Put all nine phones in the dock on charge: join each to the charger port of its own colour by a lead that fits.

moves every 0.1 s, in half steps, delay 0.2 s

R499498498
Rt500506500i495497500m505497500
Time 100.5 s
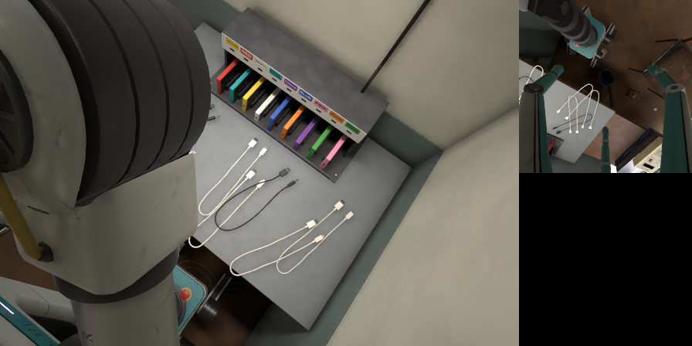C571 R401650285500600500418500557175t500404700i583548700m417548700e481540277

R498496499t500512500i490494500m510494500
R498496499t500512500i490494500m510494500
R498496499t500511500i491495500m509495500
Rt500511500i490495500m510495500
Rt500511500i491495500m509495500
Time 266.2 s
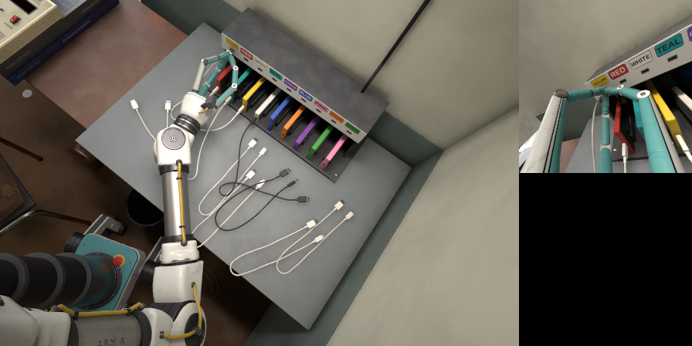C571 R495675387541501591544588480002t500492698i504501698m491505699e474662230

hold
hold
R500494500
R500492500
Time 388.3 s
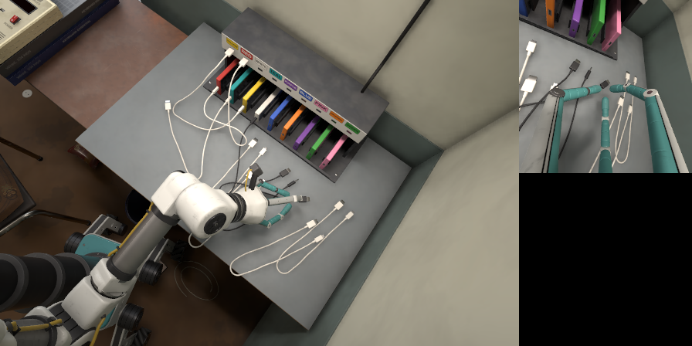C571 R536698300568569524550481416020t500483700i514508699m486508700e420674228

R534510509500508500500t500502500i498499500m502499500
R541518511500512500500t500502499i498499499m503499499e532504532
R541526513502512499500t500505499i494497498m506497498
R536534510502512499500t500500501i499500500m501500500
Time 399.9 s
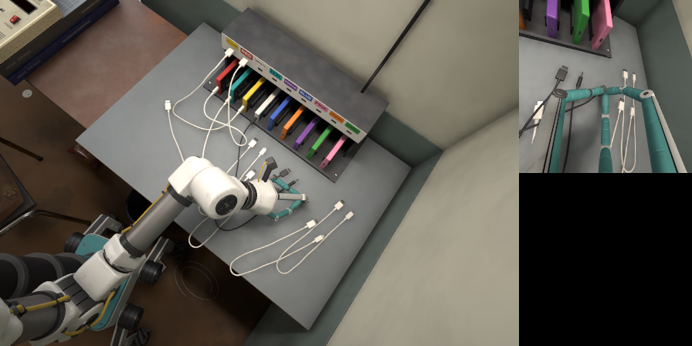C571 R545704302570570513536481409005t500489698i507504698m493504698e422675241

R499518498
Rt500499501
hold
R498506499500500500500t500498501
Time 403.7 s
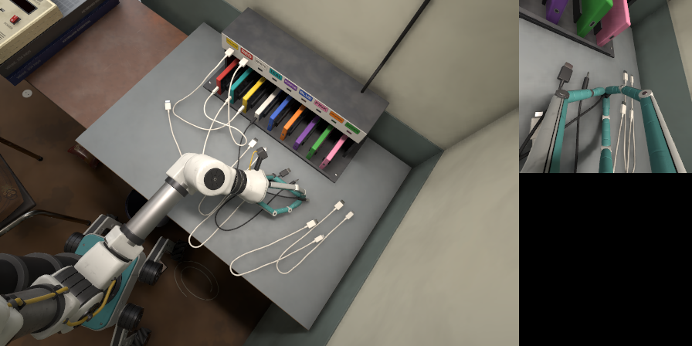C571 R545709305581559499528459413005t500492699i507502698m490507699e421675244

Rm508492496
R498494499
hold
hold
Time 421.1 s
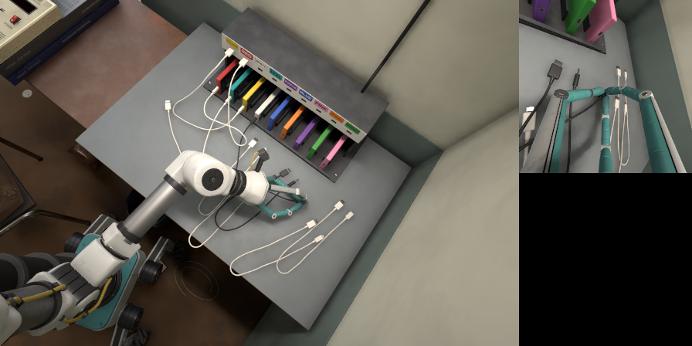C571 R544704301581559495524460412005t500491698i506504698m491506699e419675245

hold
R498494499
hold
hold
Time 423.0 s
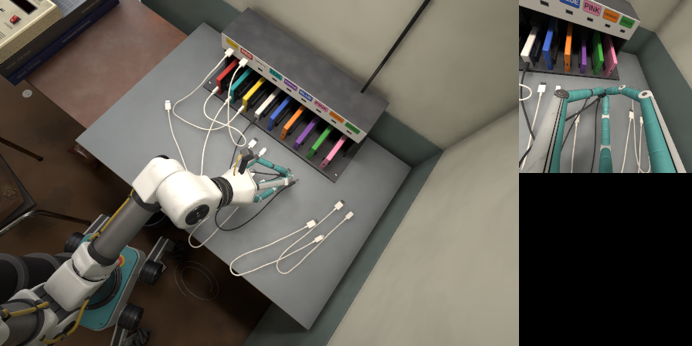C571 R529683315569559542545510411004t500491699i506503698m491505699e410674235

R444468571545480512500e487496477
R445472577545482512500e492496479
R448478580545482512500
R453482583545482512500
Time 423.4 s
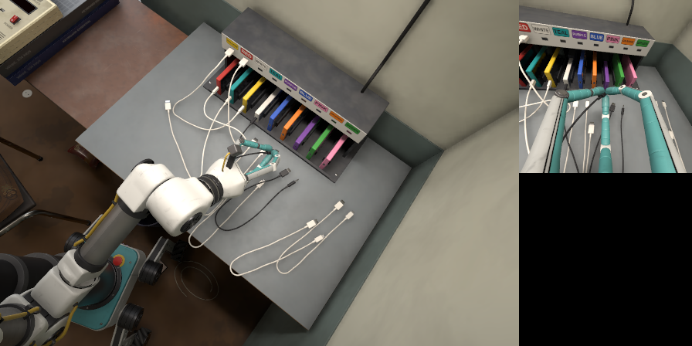C571 R521678326561551560552531420004t500491699i506503698m491505699e407673234

R458488585545480512500
R463492588545480512500
R470496590545480512500
R479502592543480512500
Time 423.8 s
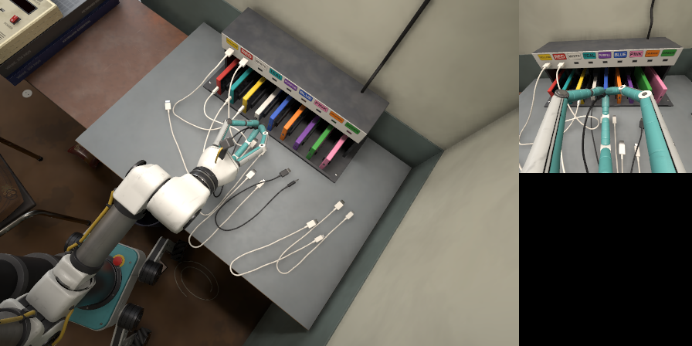C571 R512674342550536579557554439004t500491699i506503698m491505699e407673231

R488506593543482512500
R498510592543482510500
R506512584538484510500
R512514569534486509500t499506498m507493497
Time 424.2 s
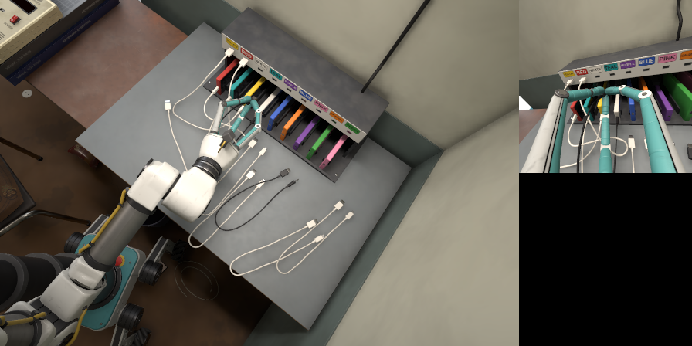C571 R509674356541520589559569457004t500491699i506503698m491505699e413674230

R511512551525488507500i497498498
R511510536518492505500
R507504523512494505500
R503502516507496502500
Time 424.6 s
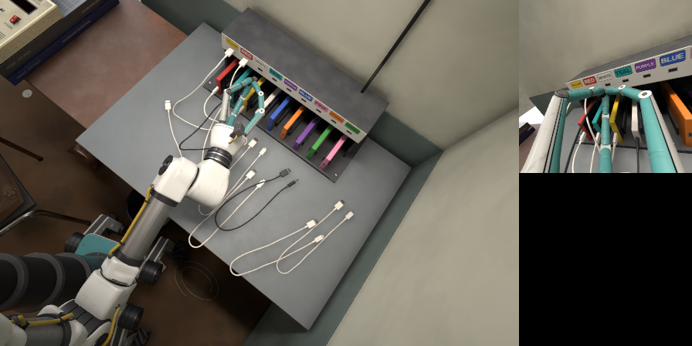C571 R510675370532503595558579478004t500491699i506503698m491505699e432674228

R500500508504498501500
hold
hold
hold
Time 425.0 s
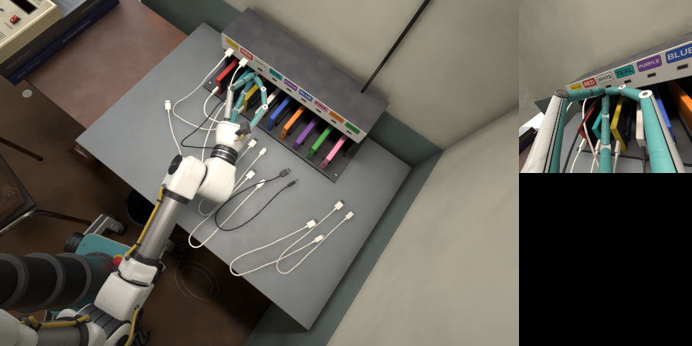C571 R511676372530499595557580483004t500491699i506503697m491505699e438674227

hold
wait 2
R500496500507494504500
R500498500513488509500
R504500499518484511500i497499500m506493498
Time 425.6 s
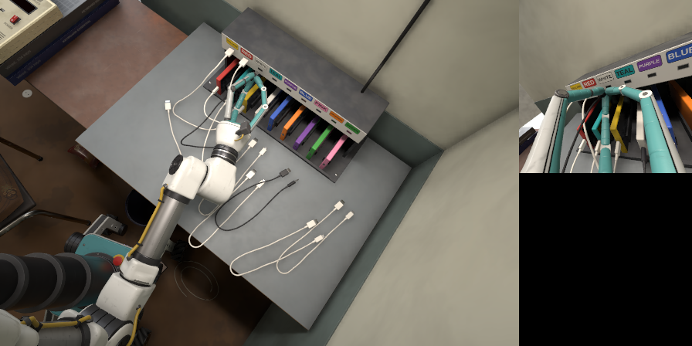C571 R511675373530498595557581484004t500491699i506503697m491505699e439673226

R508502498518484511500e685426448
R508502498513492509500m506493497e623448472
R504502499506500505500
R498498501503504503500
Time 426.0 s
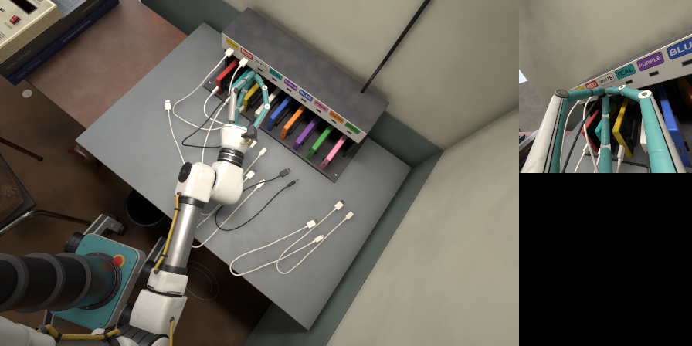C571 R512675373523490597553585496004t500491699i506503698m491505700e463665218

R494496502500506500500
hold
R498496501
R496498501500502500500
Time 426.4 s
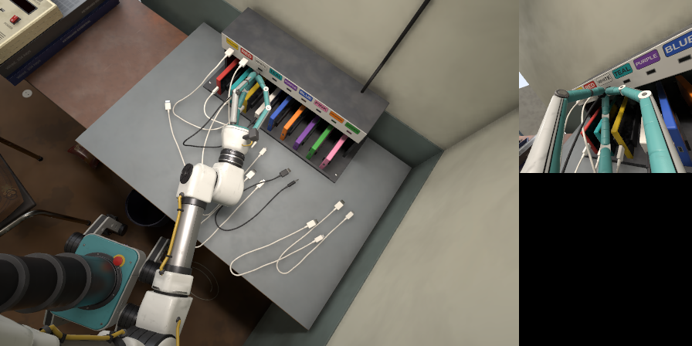C571 R512676373525490596552585496004t500491699i506503698m491505699e461666219

hold
R498496499
R498496499
hold
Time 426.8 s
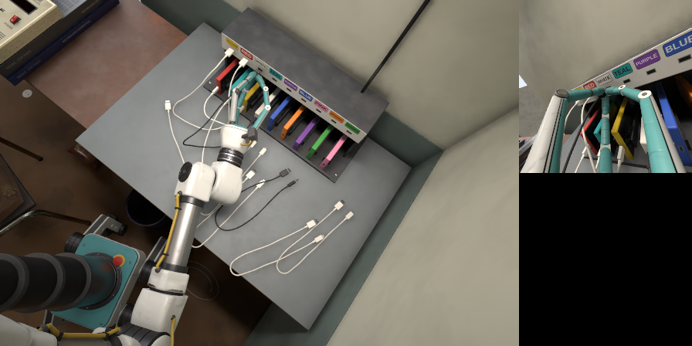C571 R512676373526490596552585495004t500491699i506503698m491505699e458667220

hold
R498496501500498500500
R500496500500496500500
R502496501
R502496501
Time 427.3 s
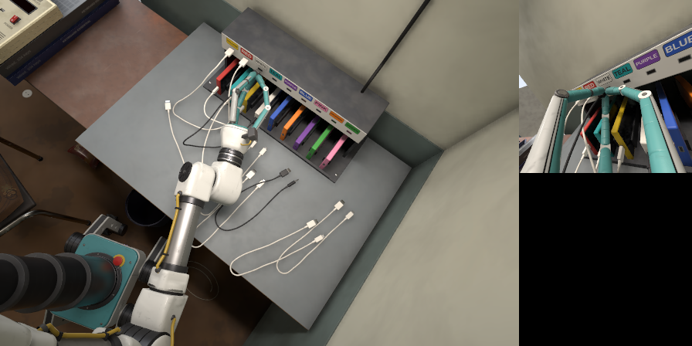C571 R512676373525490596552585495004t500491699i506503698m491505699e460667220

R501496504500494500500
R501496504500492500500
R503496503500488500500
R502498501500488500500
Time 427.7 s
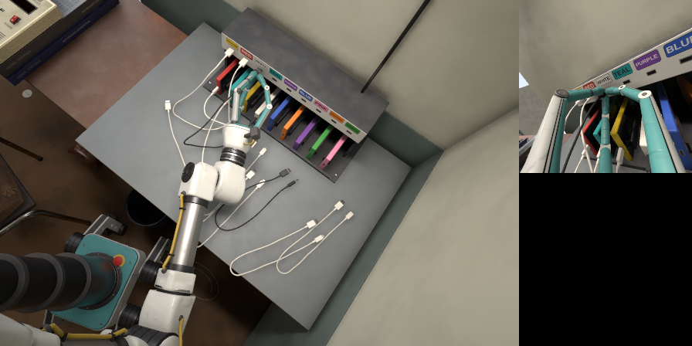C571 R513675374523490597552585497004t500491699i506503698m491505699e463665219

R502496501t499507498i497498498m507493497
Rt499507497i495497497m508492496
R498496501t499508497i494496497m510491495
Rt499509497
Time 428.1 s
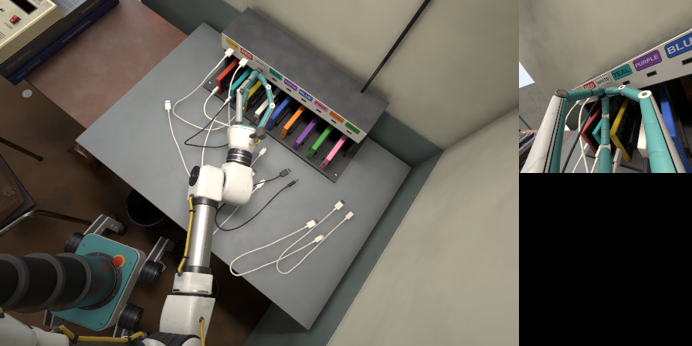C571 R513676374518490598552585500004t500491699i505503698m491505699e475659218

Rt499509497
Rt499507498i497498499m508492496
Rt499506498i498498499m507493497
hold
Rt499507498i497498499m508492496
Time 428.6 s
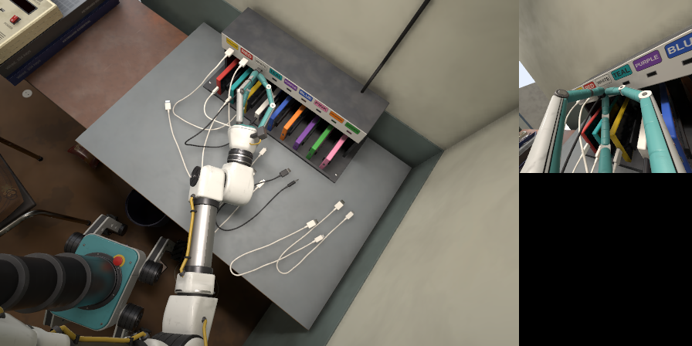C571 R514676374518490598552585500003t500491699i505503698m491505699e476658218

Rt499508497i495497498m509492495
Rt499510496i491495496m512489494
R499496502500496500500t499512496i489494496m514488494
R501496502500492500500t499510497i493496497m512490495
R505496503500488500500t499510497i492495497m513489494
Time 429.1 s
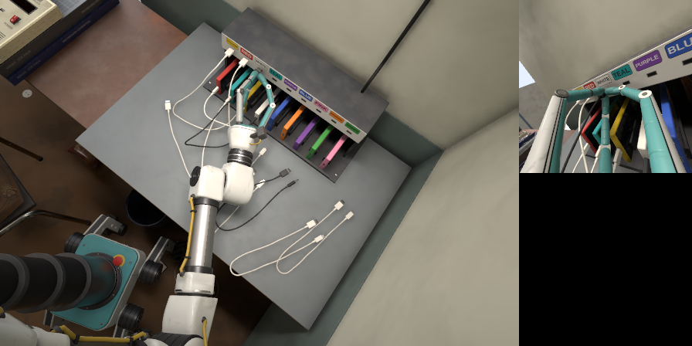C571 R513676374518490598552585500003t500492698i505503697m491505699e476658218

R507496504500488500500t499512496i490494496m515488493
R507496504499490498500t499514495i488493495m516487492
R507496502499492498500t499514494i487493494m517486491
Rt499514495m518486491
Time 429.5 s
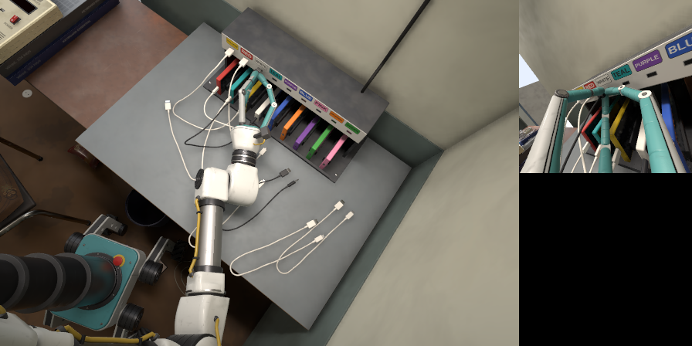C571 R514676374512490599552586503002t500492698i504502697m491505699e486651219

Rt499514495i488493495
R499494502
hold
Rt499514495i489494495m518487491
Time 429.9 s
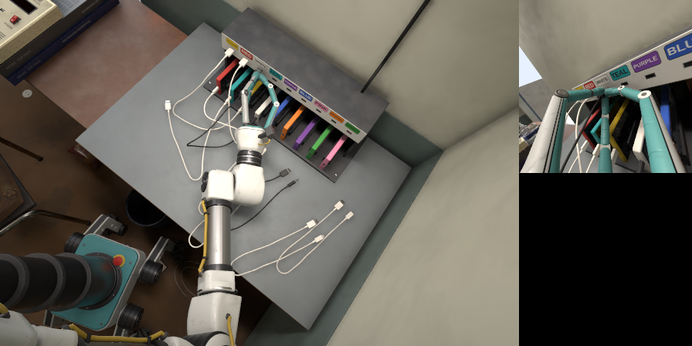C571 R515676374509490599552585504001t500492698i503502697m491504699e489649219

hold
hold
R499492502502500499500
R499492504t499514495i490494496
R499490504t499514495
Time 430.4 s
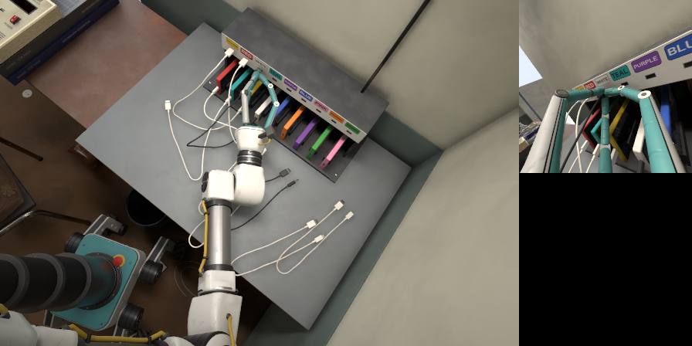C571 R514676374509490599552585504002t500492698i503502697m491505699e489649219

Rt499514495
R502490506t499514495i491493496
Rt499514495
Rt499514495
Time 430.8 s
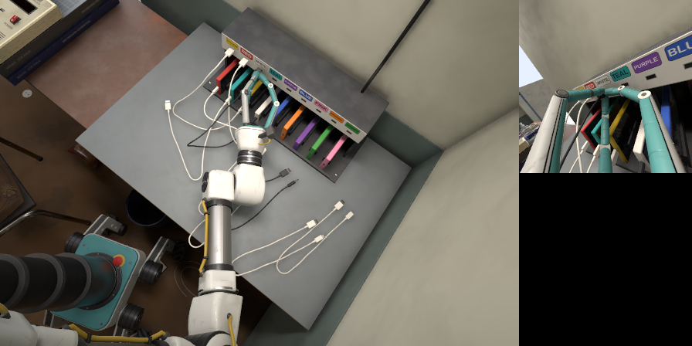C571 R515675374509490599552585504002t500492698i503502697m491504699e489649219

R500492506t499514495i491494496m518488492
Rt499514495
Rt499514495
Rt499514495
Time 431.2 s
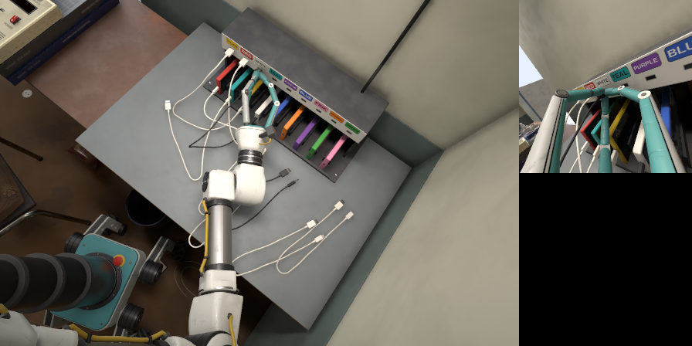C571 R515675375509490599552585504002t500492698i503502697m491504699e489648219

Rt499514494
Rt499514494
Rt499514494
Rt499514495
Rt499513495i492493496m518487491
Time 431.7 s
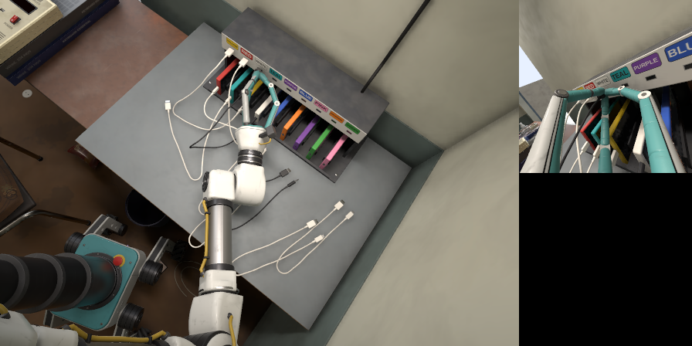C571 R515675375509490599552585504001t500493698i503503697m491505699e489648219

Rt499513495
Rt499513495
Rt499513495
Rt499513495
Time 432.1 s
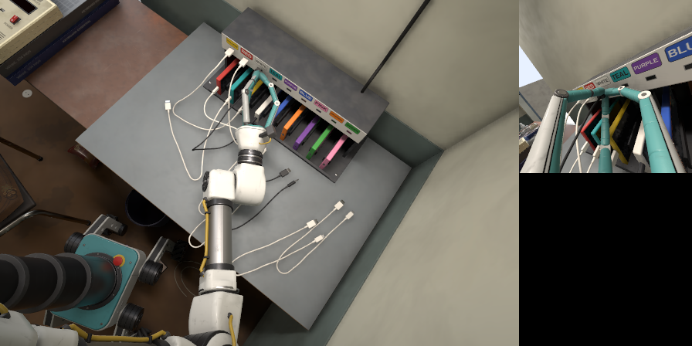C571 R515675375509490599552585504001t500493698i503502697m491505698e489648219

Rt499513495
R497492505t499513495
Rt499513495
R496494507t499513495
Rt499513495
Rt499513496
Rt499513496
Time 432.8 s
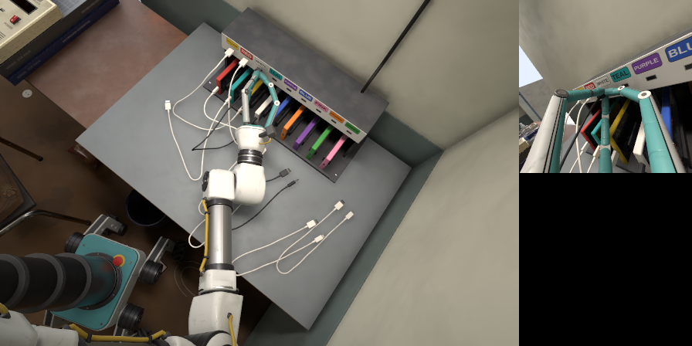C571 R515675375509490599552585504001t500492698i503502697m491505698e489649220

Rt499513496
Rt499514495i492494497
Rt499514495
R500492506500500500500t499514495
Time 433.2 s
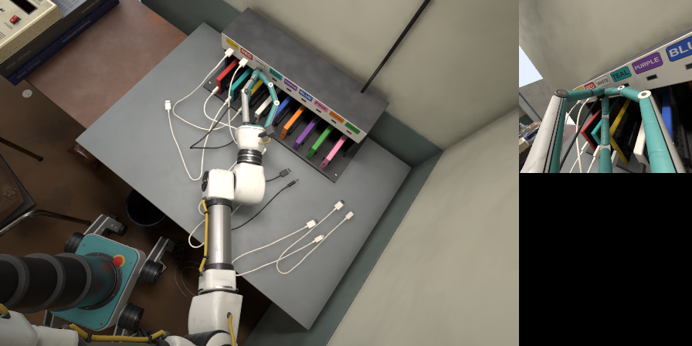C571 R514675375509490599552585504001t500492698i503502697m491504698e489649220

Rt499514495
Rt499514495
Rt499514495
Rt499514495
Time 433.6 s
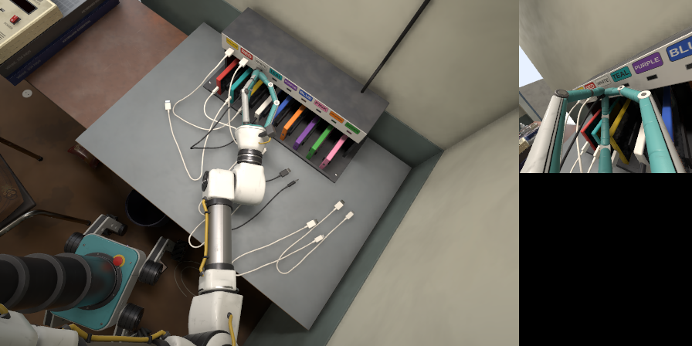C571 R514675375509490599552585504001t500492698i503502697m491505698e489649220

Rt499514495
Rt499513495i493495497m517488492
R499494502t499512496i494496498m515488493
R498496501t499511496i495496498
R498498499t499510497i496496499m514489494
R497498497t499510496m513489494
R497498497t499510496i496497498
Rt499510496i496497498
Rt499506498i501500500m508492496
